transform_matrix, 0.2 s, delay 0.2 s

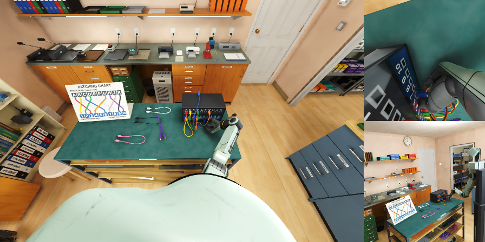R 711 175 914, 26 96 -13, -17 -9 -98, 8, tips 19 37 148, 21 76 150, 8 52 89, -14 48 79. Base. Head 30 52. Camera 95 38 1676, 53 31 -79, 50 -87 0
matrix: 0.950 -0.168 0.261 0.711 -0.279 -0.089 0.956 0.175 -0.138 -0.982 -0.131 0.914; gripper: 0.008; thumb: 0.019 0.037 0.148; index: 0.021 0.076 0.150; middle: 0.008 0.052 0.089; ring: -0.014 0.048 0.079
base: 0.000 0.000 0.000
head: 0.523 0.907

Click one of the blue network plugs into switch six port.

matrix: 0.953 -0.151 0.264 0.707 -0.279 -0.087 0.956 0.174 -0.122 -0.985 -0.125 0.915; gripper: 0.007; thumb: 0.019 0.038 0.148; index: 0.021 0.075 0.150; middle: 0.008 0.053 0.089
head: 0.522 0.907
